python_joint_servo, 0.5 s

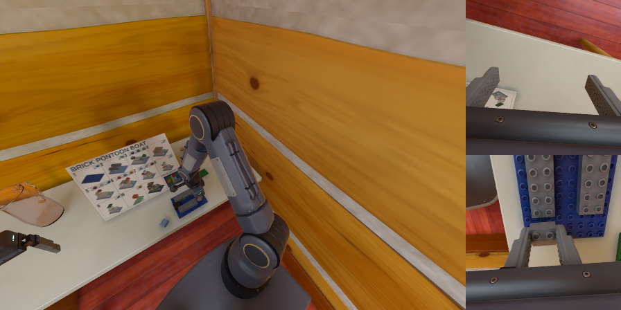R joints -12 46 -15 109 -19 28 116, 437 -185 797, 0 1 -100, 99 -12 0, 30. L joints -11 16 -18 96 -16 68 0, 441 299 1031, 0 0 -100, 0 100 0, 110. Torso joints 510. Base. Camera 32 -53 1523, 50 -46 -73, -68 -74 0
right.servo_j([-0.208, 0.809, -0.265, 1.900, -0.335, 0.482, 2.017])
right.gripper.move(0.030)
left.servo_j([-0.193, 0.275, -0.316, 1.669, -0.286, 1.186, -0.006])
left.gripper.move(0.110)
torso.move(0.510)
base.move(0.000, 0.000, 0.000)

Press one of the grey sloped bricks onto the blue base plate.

right.servo_j([-0.208, 0.819, -0.267, 1.901, -0.334, 0.470, 2.037])
right.gripper.move(0.000)
left.servo_j([-0.193, 0.274, -0.316, 1.668, -0.286, 1.187, -0.007])
